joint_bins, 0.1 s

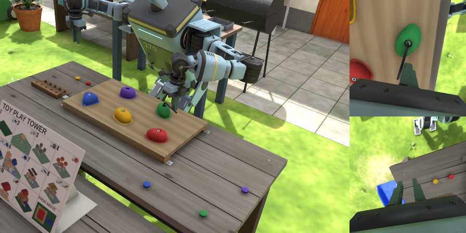R joints 125 75 -74 129 103 -104 56, 382 -337 955, 0 0 -100, -1 100 0, 25. L joints 121 80 -83 122 93 -96 123, 410 391 894, 0 0 -100, -99 17 0, 0. Torso joints 336. Base. Camera 1433 1190 1684, -66 -52 -54, -66 75 9

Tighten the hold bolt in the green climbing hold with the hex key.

128 128 128 128 128 128 128 58 131 128 132 133 133 123 134 56 128 128 128 128
